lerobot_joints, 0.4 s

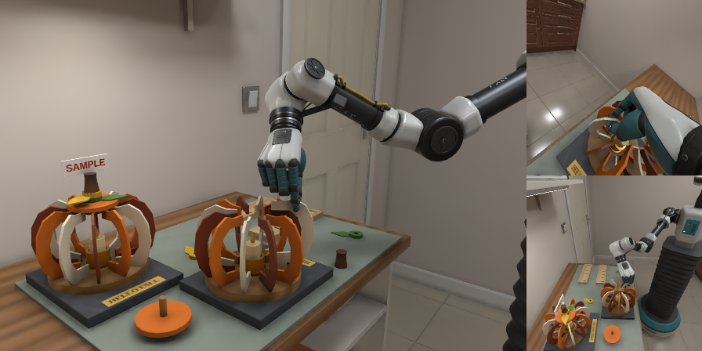R joints 53 12 64 47 -99 -44, 614 -208 184, -9 16 -98, 59 80 7, 0, tips 15 37 124, 16 53 126, 7 45 66, -10 42 58, -22 41 53. Torso joints 449. Base. Camera 913 444 422, -33 -91 -25, -94 34 1
{"j1.pos": 52.9, "j2.pos": 11.5, "j3.pos": 64.2, "j4.pos": 47.5, "j5.pos": -98.5, "j6.pos": -43.6, "grip.pos": 0, "thumb_x.pos": 14.8, "thumb_y.pos": 37.1, "thumb_z.pos": 124.2, "index_x.pos": 16.4, "index_y.pos": 52.8, "index_z.pos": 125.6, "middle_x.pos": 6.6, "middle_y.pos": 44.7, "middle_z.pos": 65.6, "ring_x.pos": -9.7, "ring_y.pos": 42.0, "ring_z.pos": 57.8, "little_x.pos": -21.5, "little_y.pos": 40.9, "little_z.pos": 52.7, "t1.pos": 449.5, "forward.pos": 0.0, "left.pos": 0.0, "turn_left.pos": 0.0}

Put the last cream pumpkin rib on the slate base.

{"j1.pos": 53.0, "j2.pos": 11.5, "j3.pos": 63.7, "j4.pos": 47.4, "j5.pos": -97.8, "j6.pos": -43.4, "grip.pos": 0, "thumb_x.pos": 16.3, "thumb_y.pos": 44.1, "thumb_z.pos": 122.2, "index_x.pos": 17.3, "index_y.pos": 46.1, "index_z.pos": 123.4, "middle_x.pos": 6.6, "middle_y.pos": 44.8, "middle_z.pos": 65.6, "ring_x.pos": -9.8, "ring_y.pos": 41.9, "ring_z.pos": 58.3, "little_x.pos": -20.8, "little_y.pos": 40.2, "little_z.pos": 53.4, "t1.pos": 449.5, "forward.pos": 0.0, "left.pos": -0.1, "turn_left.pos": 0.0}
